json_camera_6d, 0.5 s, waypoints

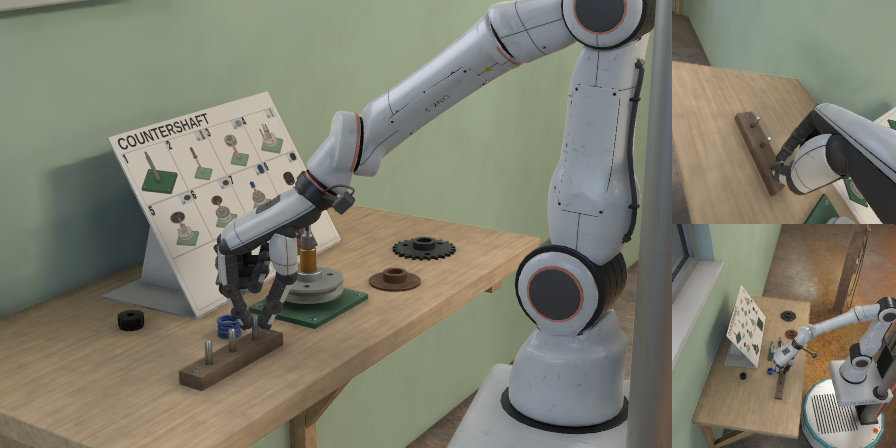R -117 134 1579, -4 95 29, -100 -4 -2, 0, tips 22 53 176, 24 79 178, 9 61 101, -14 57 90, -30 56 81. Base. Camera 652, -2 -95 -30
{"arm": {"position": [-0.117, 0.134, 1.579], "rotation": [0.004, 0.295, -0.955, -0.999, -0.041, -0.017], "gripper": 0.000, "thumb": [0.022, 0.053, 0.176], "index": [0.024, 0.079, 0.178], "middle": [0.009, 0.061, 0.101], "ring": [-0.014, 0.057, 0.090], "little": [-0.030, 0.056, 0.081]}, "base": [0.000, 0.000, 0.000]}

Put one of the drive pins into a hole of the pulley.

{"arm": {"position": [-0.117, 0.125, 1.577], "rotation": [0.004, 0.295, -0.955, -0.999, -0.041, -0.017], "gripper": 0.000, "thumb": [0.023, 0.069, 0.170], "index": [0.026, 0.062, 0.172], "middle": [0.009, 0.062, 0.092], "ring": [-0.014, 0.058, 0.082], "little": [-0.030, 0.058, 0.074]}, "base": [0.000, 0.000, 0.000]}
